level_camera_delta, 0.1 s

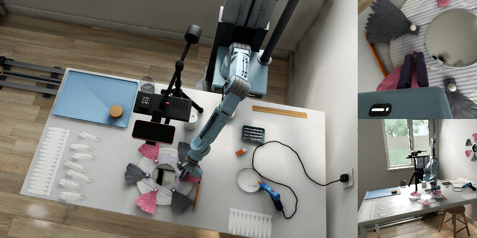R 78 1578 363, -44 64 -63, -82 1 57, 10. Base. Camera 1617, 4 92 40, 100 -4 0

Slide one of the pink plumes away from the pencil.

R500501510500511501497
